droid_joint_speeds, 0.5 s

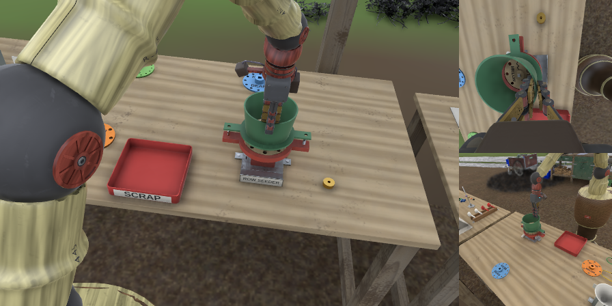R joints 30 24 29 78 4 43 63, 619 -324 191, 12 -2 -99, -99 10 -12, 7. Torso joints 287. Camera -123 -202 829, 71 -3 -71, 2 -100 5

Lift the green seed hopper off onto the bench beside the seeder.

[0.00, -0.02, -0.01, 0.00, 0.01, 0.02, 0.00, 1.00, 0.000]
